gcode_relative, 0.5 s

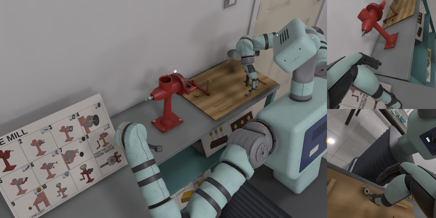R 402 -239 885, 3 3 -100, -92 38 -2, 28, tips 13 19 104, 20 59 105, 6 60 105. L 336 445 984, 0 0 -100, -77 64 0, 81, tips 13 10 103, 18 -89 104, 3 -89 105. Base. Camera -236 818 1779, 58 -47 -67, -63 -77 0

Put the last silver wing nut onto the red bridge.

T1 G91 G1 X-0.8 Y-2.3 Z-3.5 A-1.6 B1.7 C-1.5 S28.5
